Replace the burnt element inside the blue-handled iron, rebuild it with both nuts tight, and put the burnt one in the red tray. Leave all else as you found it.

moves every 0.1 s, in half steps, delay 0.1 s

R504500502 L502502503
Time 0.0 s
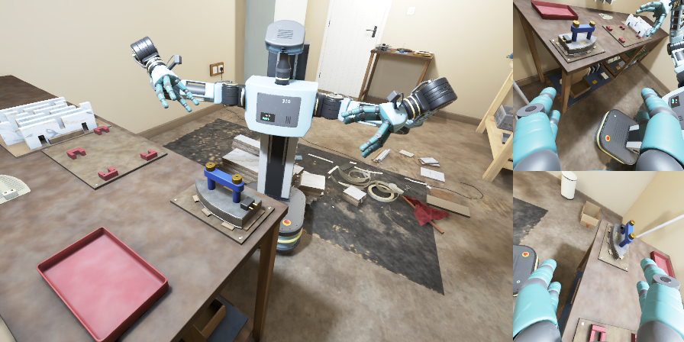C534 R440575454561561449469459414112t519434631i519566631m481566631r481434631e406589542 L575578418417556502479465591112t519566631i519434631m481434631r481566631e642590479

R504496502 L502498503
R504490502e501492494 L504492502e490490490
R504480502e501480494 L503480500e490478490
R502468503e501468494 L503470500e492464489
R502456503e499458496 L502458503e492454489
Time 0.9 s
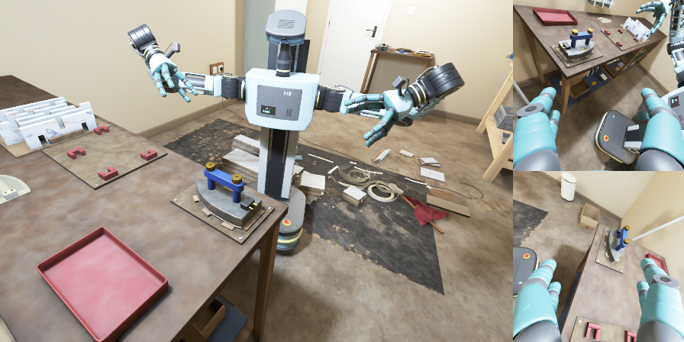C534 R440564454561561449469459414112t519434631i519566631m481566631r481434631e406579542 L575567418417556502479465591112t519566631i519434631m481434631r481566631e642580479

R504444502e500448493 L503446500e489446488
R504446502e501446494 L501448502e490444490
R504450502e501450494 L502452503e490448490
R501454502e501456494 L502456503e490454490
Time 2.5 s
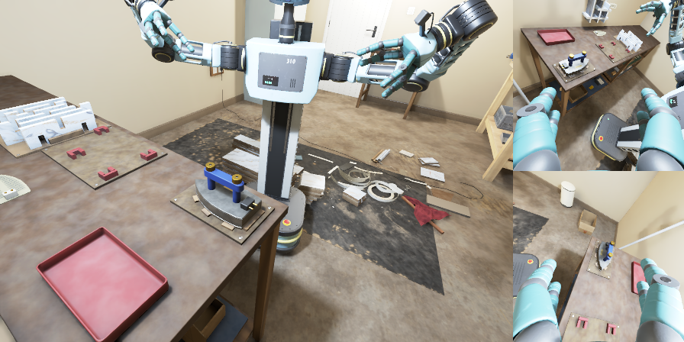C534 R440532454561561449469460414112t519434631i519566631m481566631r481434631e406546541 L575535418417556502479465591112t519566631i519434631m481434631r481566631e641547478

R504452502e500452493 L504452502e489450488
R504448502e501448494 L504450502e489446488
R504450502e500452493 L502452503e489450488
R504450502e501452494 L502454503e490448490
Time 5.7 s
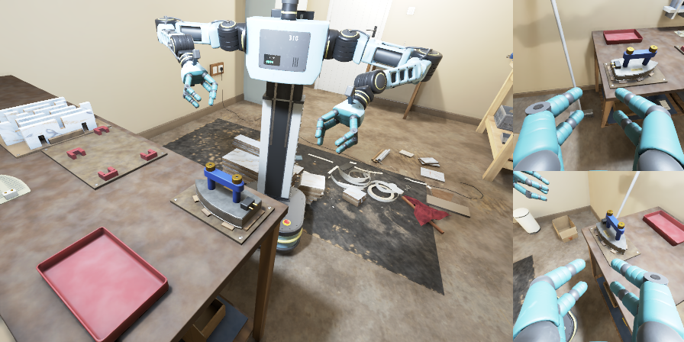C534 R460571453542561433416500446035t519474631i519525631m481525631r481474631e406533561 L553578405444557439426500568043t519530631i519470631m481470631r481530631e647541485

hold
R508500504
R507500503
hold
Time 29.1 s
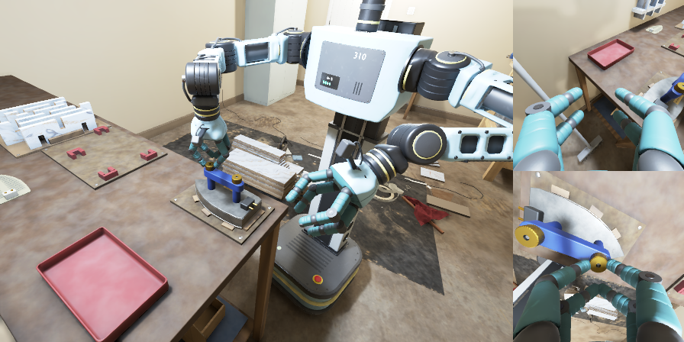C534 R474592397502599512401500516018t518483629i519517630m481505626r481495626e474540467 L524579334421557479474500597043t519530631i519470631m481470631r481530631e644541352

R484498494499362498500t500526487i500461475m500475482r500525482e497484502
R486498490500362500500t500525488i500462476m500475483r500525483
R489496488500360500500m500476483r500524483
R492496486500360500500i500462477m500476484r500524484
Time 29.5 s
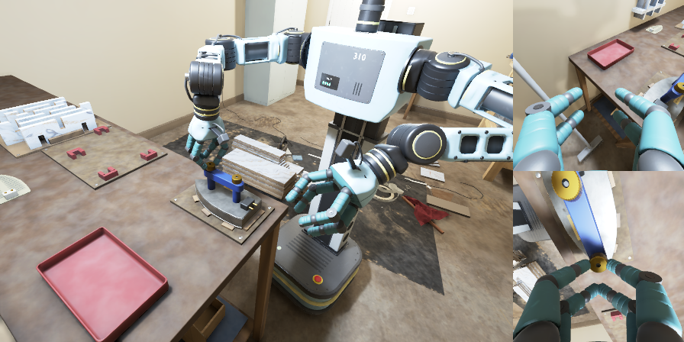C534 R470592396492599509428500431018t519483629i519517630m481505626r481495626e473537468 L524579334421557479474500597043t519530631i519470631m481470631r481530631e645542352

R496496483500362500500
R500496483500362500500t500524489i500463478m500477485r500523485e497498510
R503496483500362500500t500523489i500464478m500478485r500522485e497496507
R507498485500360500500t500523490i500465479m500478486r500522486e496492508
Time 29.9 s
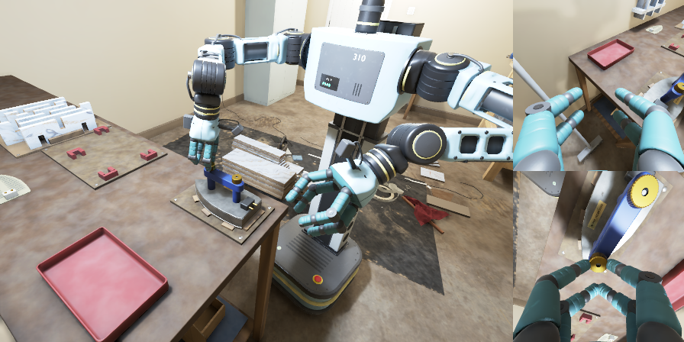C534 R468592392488599500502500400018t519483629i519517630m481505626r481495626e472537469 L524579334421557479474500597043t519530631i519470631m481470631r481530631e645542352

R511498487500362500500t500522490i500465480m500479487r500521487
R515496490500362500500i500466480m500480487r500520487
R517496493500362500500t500521491i500466482r500520488
R519496496500360500500i500467482m500481488r500519488
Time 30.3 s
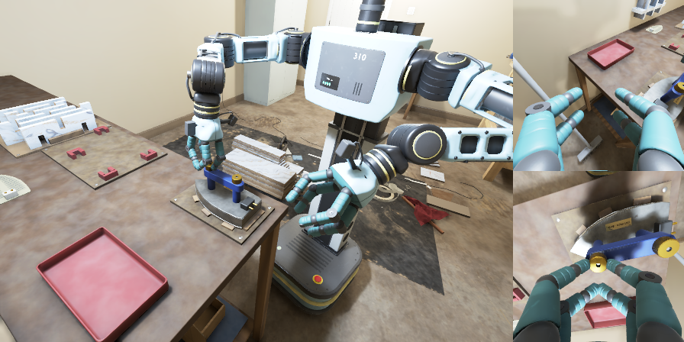C534 R470592389492599491575500434018t519483630i519517630m481505626r481495626e471537471 L524579334421557479474500597043t519530631i519470631m481470631r481530631e645542352

R520496500500360500500i500468482e500500497
R521498505500362500500t500520492i500469483m500482489r500518489
R520498508500362500500i500469484m500483490r500517490
R518498512500362500500t499519492i500470484m500484490
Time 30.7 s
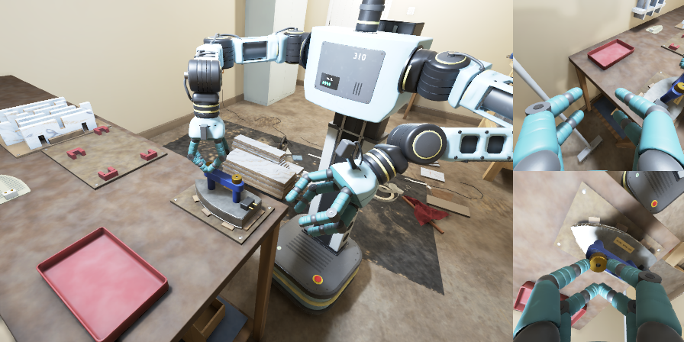C534 R473592388502599488599500511019t519482630i519517630m481505626r481495626e471537472 L524579334421557479474500597043t519530631i519470631m481470631r481530631e645541352

R516498516500362500500t499518492i500471485m500485491r500515491
R513496518500362500500t500517493i500473486m500486492r500514492e505498487
R511496519498368501500i500473487r500514493e504496492
R506498515498406501500m500487493
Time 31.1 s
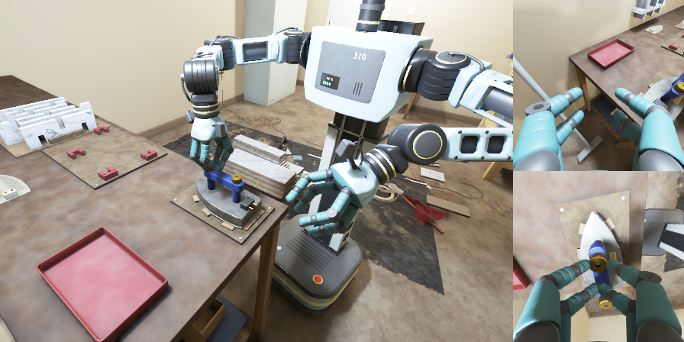C534 R476592389509599492568500573019t518482630i519517630m481505626r481495626e472539471 L524579334421557479474500597043t519530631i519470631m481470631r481530631e645541352

Rt500517494r500513493
R501498504500484500500
Rt500516494i500475488m500488493r500512493
Rt500515494i500476489m500489494r500511494
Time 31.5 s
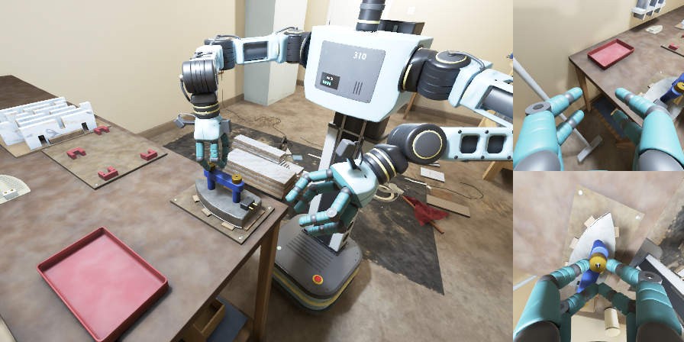C534 R477592391512599497523500597019t519482630i519517630m481505627r481494627e472538470 L524579334421557479474500597043t519530631i519470631m481470631r481530631e644541352

Rt500514495i500477490m500491495r500510495
R500498503500502500500t500510497i500483494m500493497r500507497
R500498503500508500500t500504499i500494498m500498499r500502499
R500498500500518500500t500499500i500501500m500501500r500499500
R499498498498540501500t500497500i500503500m500503500r500497500
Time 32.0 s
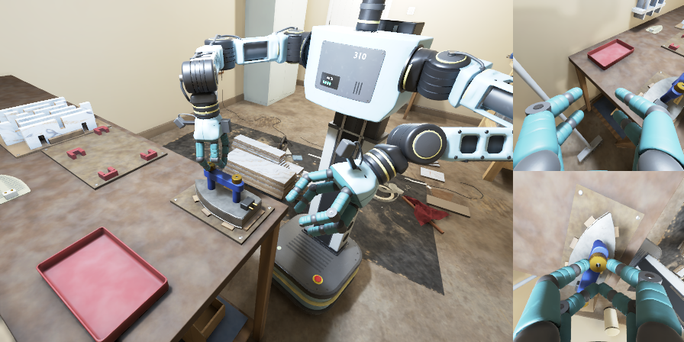C534 R477592391512599497524500597020t519482630i519518631m481506627r481494627e472538470 L524579334421557479474500597043t519530631i519470631m481470631r481530631e644541352

R497498495500568500500t500495500i500504500m500504500r500495500
R491498491500598500500t500494500i500505500m500511502r500488502
R489500488500620500500t500496500i500503500m500513503r500487503e498496501
R486500490500632500500t500500501m500511503r500489503e498494504
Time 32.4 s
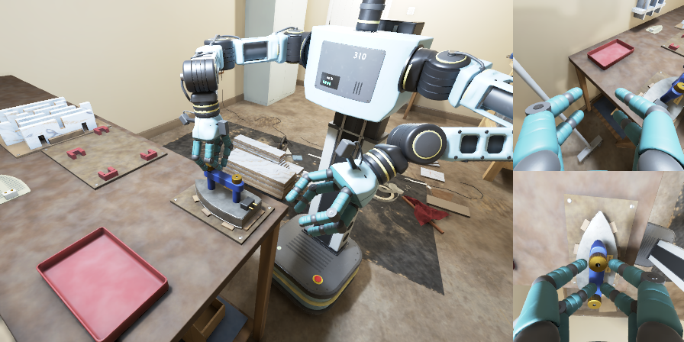C534 R477591390510599493555500583030t519476631i519522631m481511628r481488628e472539471 L524579334421557479474500597043t519530631i519470631m481470631r481530631e644541352

R485500493500638500500t500501500m500508502r500493502e498492501
R483498497500638500500e500492503
R481498501500638500500
R482498506500638500500
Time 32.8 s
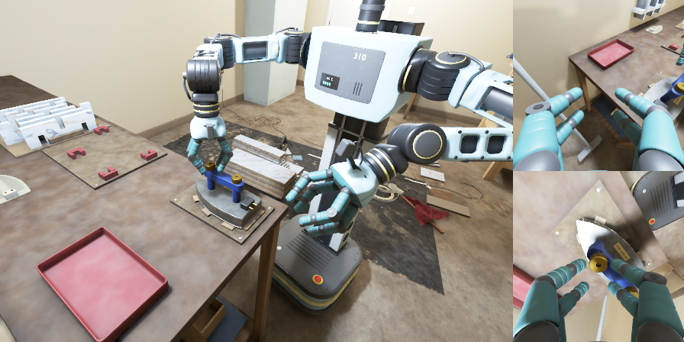C534 R474592388502599488598500518031t519476631i519524631m481522631r481478631e471537471 L524579334421557479474500597043t519530631i519470631m481470631r481530631e644542352

R481498508500638500500r500499500
R484500512500638500500
R486498515498638501500e503494490
R490500520498638501500
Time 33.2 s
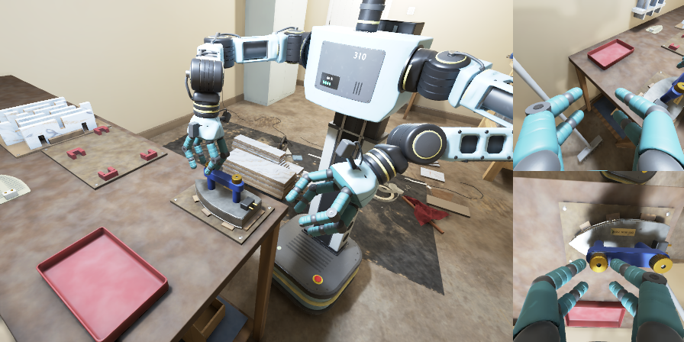C534 R470591389493599491580500440031t519476631i519524631m481523631r481477631e471537471 L524579334421557479474500597043t519530631i519470631m481470631r481530631e644541352

R492498520498640501500
R496498522500640500500
R501498522500638500500
R505500521500638500500e508504487
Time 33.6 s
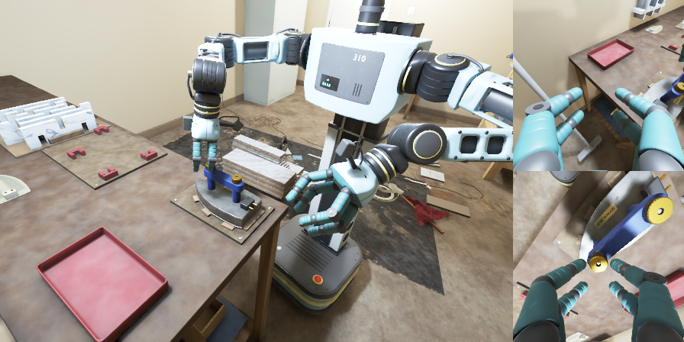C534 R468591392488599499510500401031t519476631i519524631m481523631r481476631e472537470 L524579334421557479474500597043t519530631i519470631m481470631r481530631e645542352

R510500520500638500500e507504490
R511498519500638500500e506502488
R514500517500638500500e505508494
R517498513500638500500e504506492
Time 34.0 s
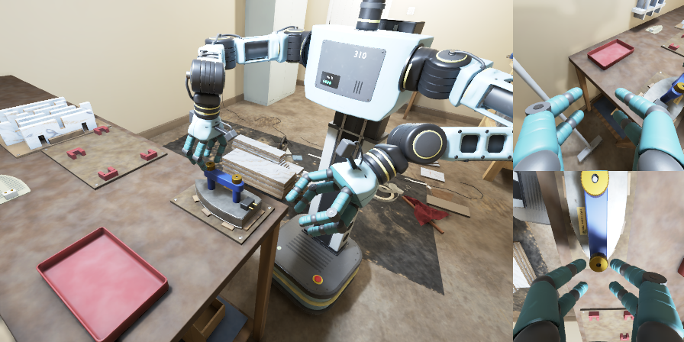C534 R470591395491599508434500425031t519476631i519524631m481523631r481476631e473537468 L524579334421557479474500597043t519530631i519470631m481470631r481530631e644541352

R519498509498638501500
R519500506500638500500
R521500502500638500500
R520500498500640500500e502510499
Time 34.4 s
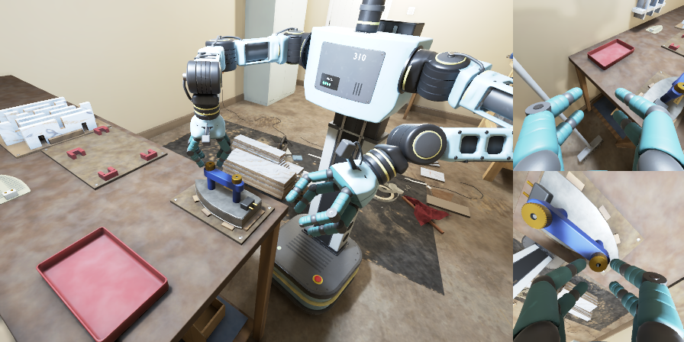C534 R473591397500599512400500498031t519476631i519524631m481523631r481476631e473539467 L524579334421557479474500597043t519530631i519470631m481470631r481530631e644542352

R518498494500638500500e500506503
R515498490500638500500e500504503
R512498489500630500500
R509498491500594500500
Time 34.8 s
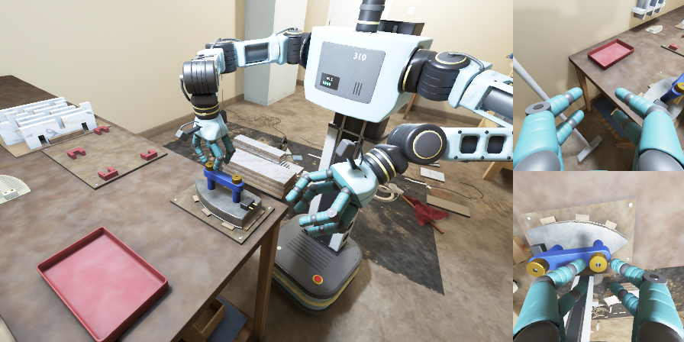C534 R476591396508599509424500565031t519476631i519524631m481523631r481476631e473540468 L524579334421557479474500597043t519530631i519470631m481470631r481530631e644542352

hold
R501500502
hold
hold
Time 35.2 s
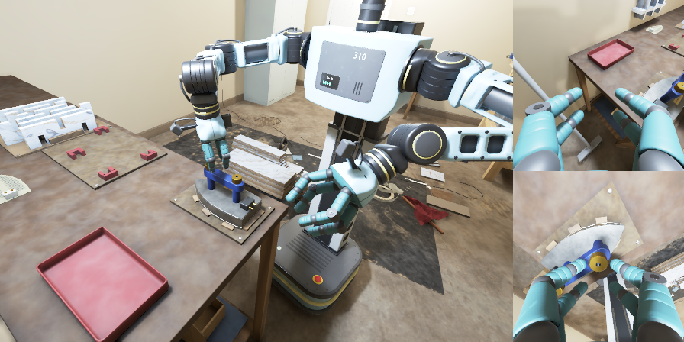C534 R477591394511599504465500594031t519476631i519524631m481523631r481476631e473541468 L524579334421557479474500597043t519530631i519470631m481470631r481530631e644541352

Rt500504500i500495500m500496500r500504500
hold
R500500503500496500500t500504500m500496500r500504500
R501500504500490500500t500504500i500496500m500496500r500504500
R499500508500462500500t500510497i500483494m500484495r500516495
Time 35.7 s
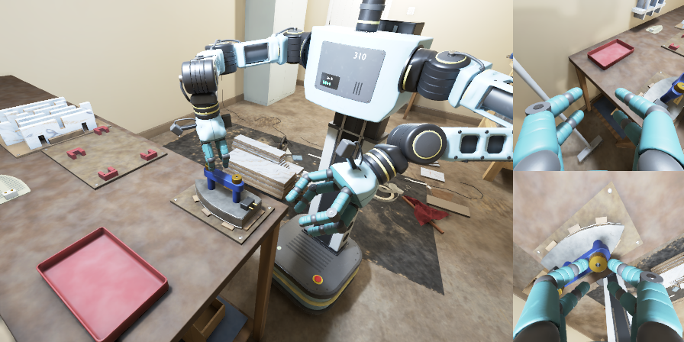C534 R477591394511599505465500594024t519480631i519520631m481520631r481480631e473541468 L524579334421557479474500597043t519530631i519470631m481470631r481530631e644541352

R495500511498430501500t500525488i500462478m500464479r500536479
R490500514498396501500t499536476i500451457m500454460r500546460
R488498514500378500500t499532480i500455464m500469473r500532473
R485498513500366500500t500527485i500459471m500474481r500526481e503488490
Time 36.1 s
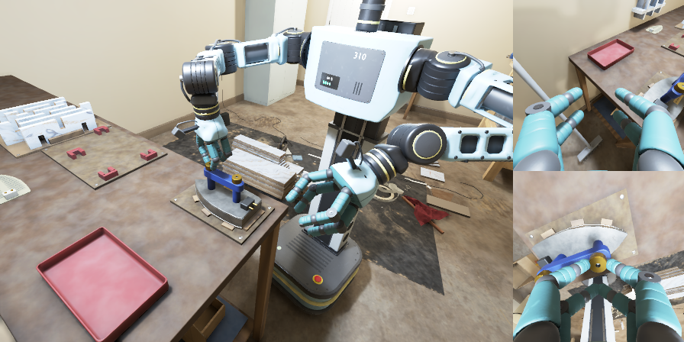C534 R476592395509599508435500576018t519483630i519517630m481505625r481495625e473541468 L524579334421557479474500597043t519530631i519470631m481470631r481530631e644541352

R483498510500362500500t501525487i500461474m500477483r500524483e501482494
R480496507500362500500t501524488i500462475m500477484r500523484
R481496501500362500500i500463476m500478485r500522485
R482498498500362500500t499523488
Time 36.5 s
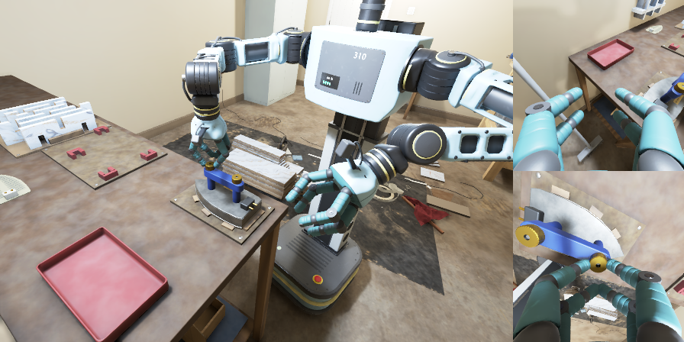C534 R474592397502599512401500516018t519483629i519517630m481505625r481495625e473539467 L524579334421557479474500597043t519530631i519470631m481470631r481530631e644541352

R484498494500362500500t499523489i500463477m500479486r500521486
R486498490500362500500e498492504
R489496488500362500500e496486505
R491496487500360500500
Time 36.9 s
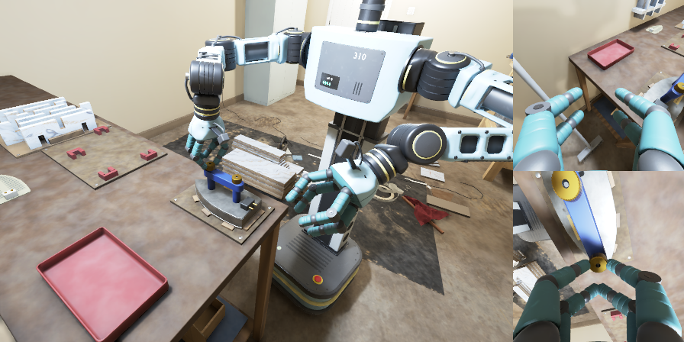C534 R470592395491599509428500431018t518482629i519517630m481505626r481495626e473538468 L524579334421557479474500597043t519530631i519470631m481470631r481530631e644541352

R494498485500360500500
R498496484500360500500
R503498483500362500500
R507496485500362500500e496494505
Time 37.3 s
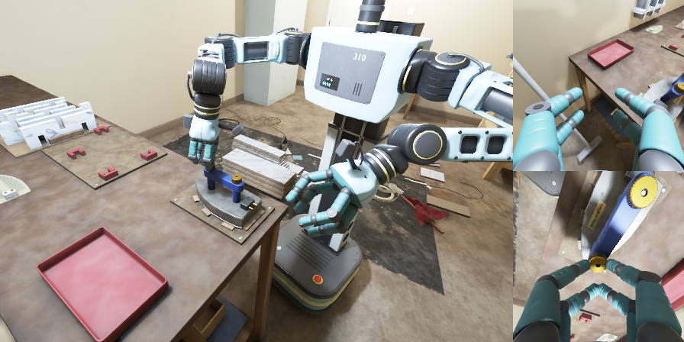C534 R468592393488599501492500400018t518482629i519517630m481505626r481495626e472537470 L524579334421557479474500597043t519530631i519470631m481470631r481530631e645542352

R511496487500362500500
R515496490500362500500
R516496491500362500500
R519498496500362500500
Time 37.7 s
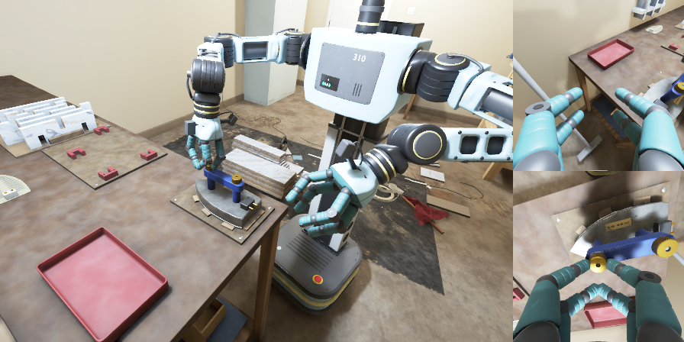C534 R470592389492599490575500434018t518482629i519517630m481505626r481495626e471537471 L524579334421557479474500597043t519530631i519470631m481470631r481530631e645542352

R519496499500362500500e501502502
R520496503500362500500e502498499
R519496506500360503500
R518498512500360503500
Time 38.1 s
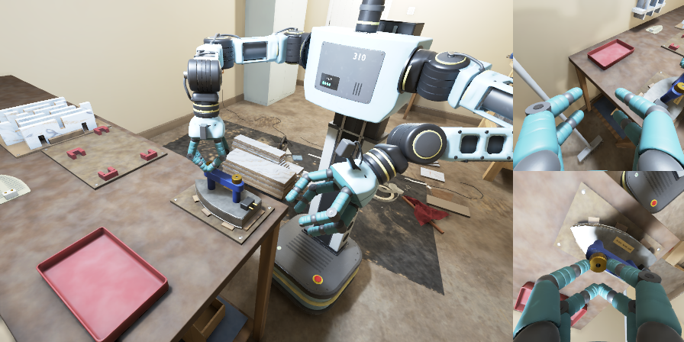C534 R473591388501599488600499500018t518482629i519517630m481505626r481495626e471537472 L524579334421557479474500597043t519530631i519470631m481470631r481530631e645541352

R516496516500360500500
R513496518500362500500
R511496519500370500500e505494487
R506496515498406501500e503494488
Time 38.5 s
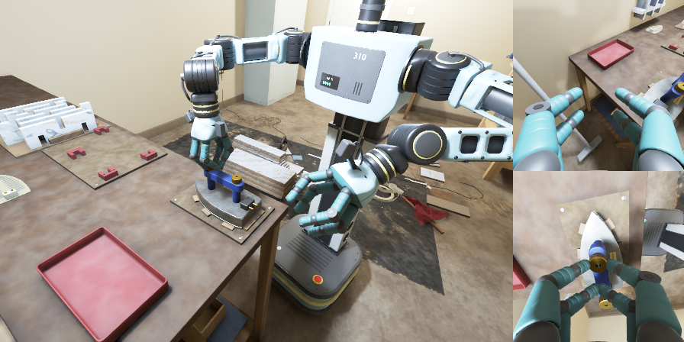C534 R476591389509599492568500573018t518482629i519517630m481505626r481495626e472539471 L524579334421557479474500597043t519530631i519470631m481470631r481530631e645541352

hold
Ri499463476
hold
hold
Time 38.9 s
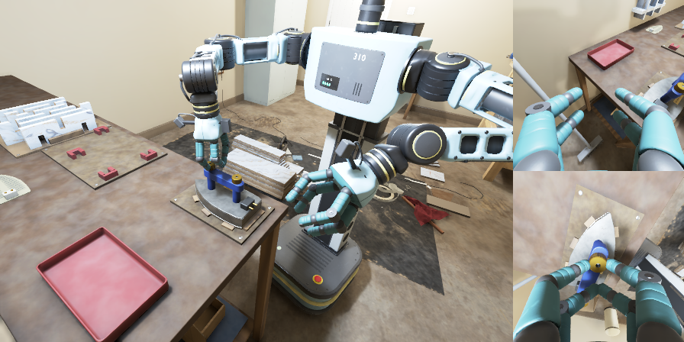C534 R477591391512599497523500597018t518482629i519517630m481505626r481495626e472538470 L524579334421557479474500597043t519530631i519470631m481470631r481530631e645542352

R501498502500506500500t500518493i499471484m500484490r500517490
R500498500500516500500t500506498i500489496m500494497r500506497
R498496497500542500500t500499500i500501500m500501500r500499500
R497498492498568501500t500497500i500503500m500503500r500497500
